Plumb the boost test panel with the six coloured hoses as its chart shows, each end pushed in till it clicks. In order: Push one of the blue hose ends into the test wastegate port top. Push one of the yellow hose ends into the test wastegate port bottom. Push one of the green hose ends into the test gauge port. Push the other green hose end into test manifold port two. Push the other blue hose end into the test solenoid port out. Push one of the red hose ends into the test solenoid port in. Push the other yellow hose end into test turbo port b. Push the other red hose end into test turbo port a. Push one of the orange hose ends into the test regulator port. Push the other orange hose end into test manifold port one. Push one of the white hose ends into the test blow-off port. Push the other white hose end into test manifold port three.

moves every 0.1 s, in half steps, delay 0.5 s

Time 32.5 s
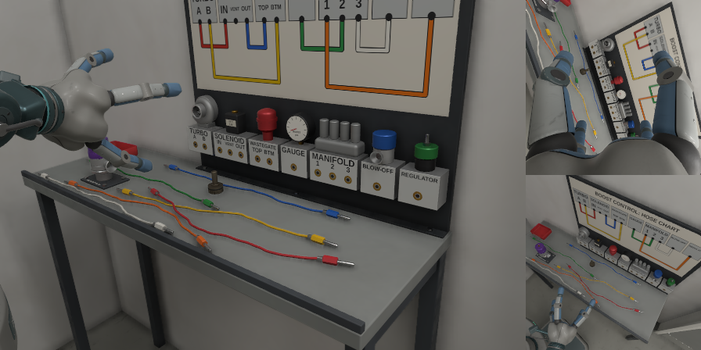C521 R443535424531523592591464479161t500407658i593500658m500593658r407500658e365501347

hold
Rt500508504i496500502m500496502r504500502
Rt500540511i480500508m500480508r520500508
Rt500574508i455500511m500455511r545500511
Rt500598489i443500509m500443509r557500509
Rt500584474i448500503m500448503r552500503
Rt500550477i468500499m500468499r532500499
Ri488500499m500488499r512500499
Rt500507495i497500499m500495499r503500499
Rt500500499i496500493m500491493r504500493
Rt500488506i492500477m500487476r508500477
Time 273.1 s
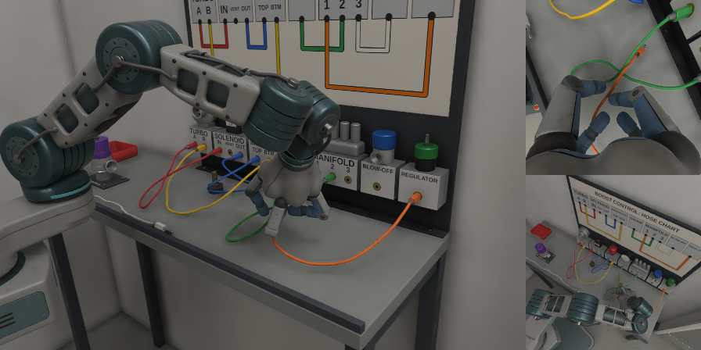C521 R503592440482586548593531478032t500470657i501500652m500520624r479500624e456514413

R500506512474486492500
R498508513474486490500
R498508513474488490500
R499510508481492495500
R499512504489496498500
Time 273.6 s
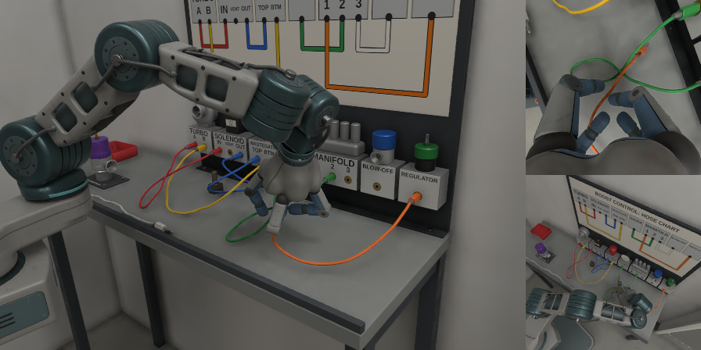C521 R504592440483590540594527480034t500468658i501500652m500520624r479500624e455513416

R500510500
R500506500
hold
hold
hold
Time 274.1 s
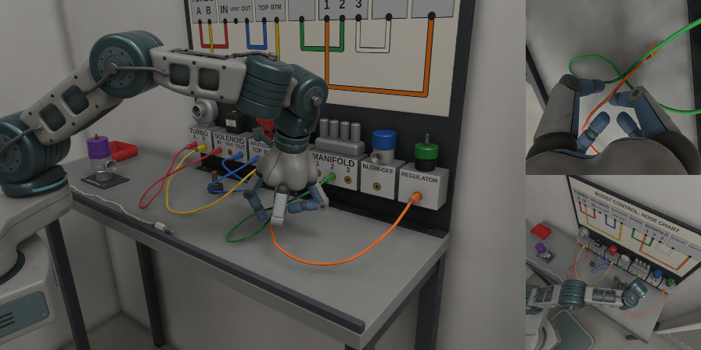C521 R503595443485597521597518485034t500467658i501500652m500520624r479500624e447518428

Rt500504501
hold
Rt500504501
Rt500504501
Rt500504501
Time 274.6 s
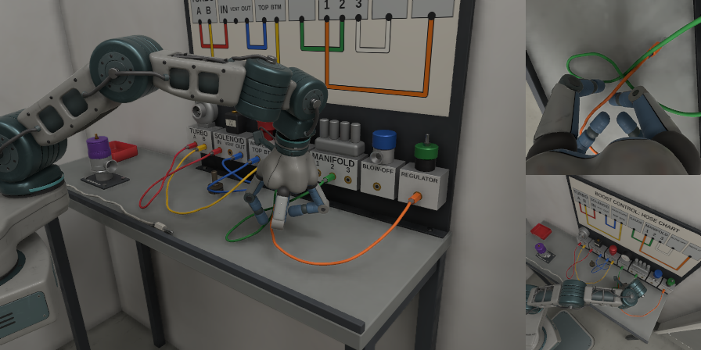C521 R503596442485597519597518485034t500467658i501500652m500520624r479500624e447519429

Rt500504501
Rt500504501
Rt500505501
Rt500506500
Rt500508498
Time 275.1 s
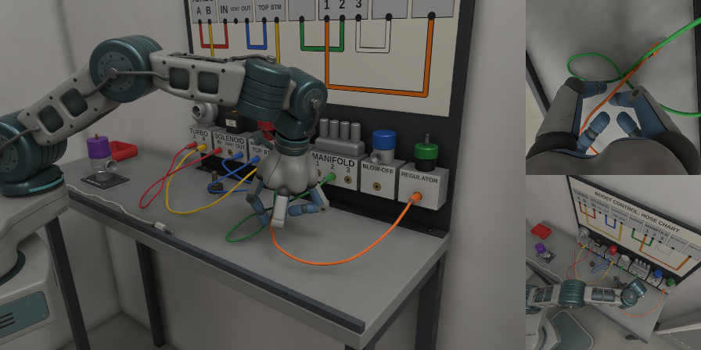C521 R503596442485597519597518485029t500473659i501500652m500520624r479500624e447519429

Rt500509497
Rt500509497
Rt500508497
R498492500500498500500t500508497
R498482500502498500500
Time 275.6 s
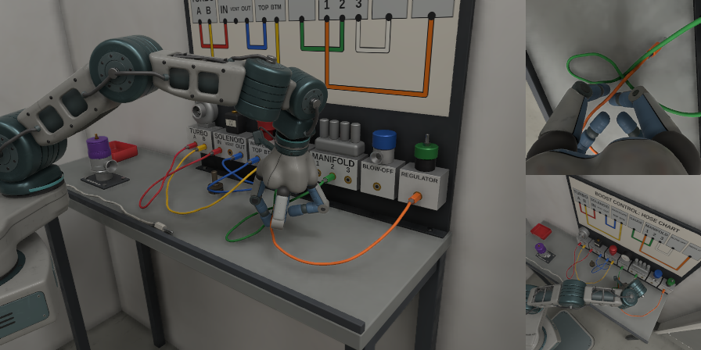C521 R503596442485597519597518485021t500480660i501500652m500520624r479500624e447519429

R500470498
R499460496504498499500
R498446498506498499500
R497434496506498499500
R497426496506496499500
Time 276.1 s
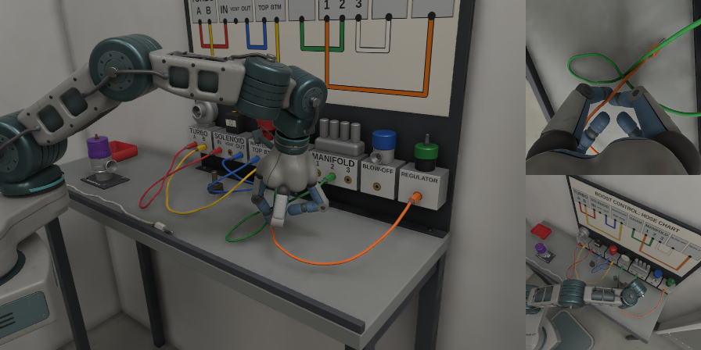C521 R503595442485597519597518486015t500487659i501500652m500520624r479500624e446519429

R495426497506496501500
R489434496506492501500
R481444495506488501500
R471458497506482501500
R463470499504476501500e491472483
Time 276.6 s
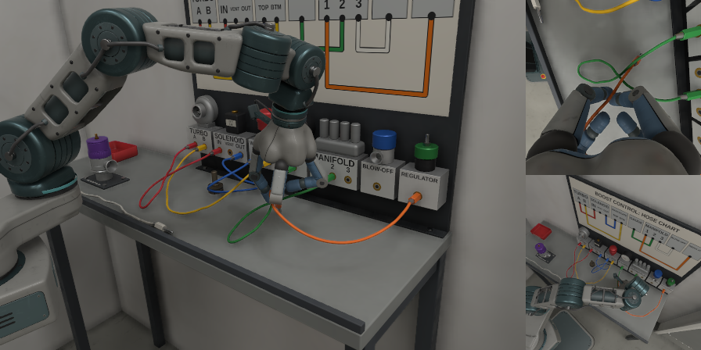C521 R503581442486596523598517488015t500487659i501500652m500520624r479500624e447509426

R453484500502468502500e479474498
R445494502502464502500e470478512
R442506506500462502500e460486526
R445514508500464502500
R445522510500464502500
